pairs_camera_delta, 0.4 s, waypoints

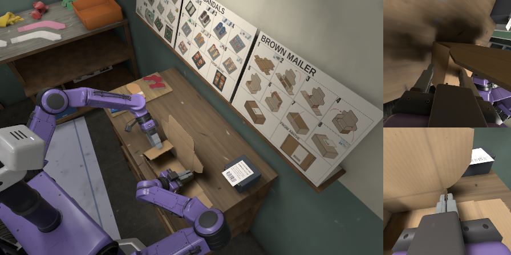R -15 205 1118, 74 -19 64, 59 63 -51, 6. L -162 81 1202, 39 88 27, 44 8 -90, 64. Base. Camera 1884, -1 -62 -78

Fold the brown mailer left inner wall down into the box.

R: position x=+2 y=+2 z=+5 rotation rx=+0.2 ry=+0.5 rz=-0.5 grip=-6 | L: position x=+12 y=+22 z=+9 rotation rx=+14.7 ry=-5.6 rz=+0.0 grip=-8 | base forward=+0 left=+0 turn_left=+0.0
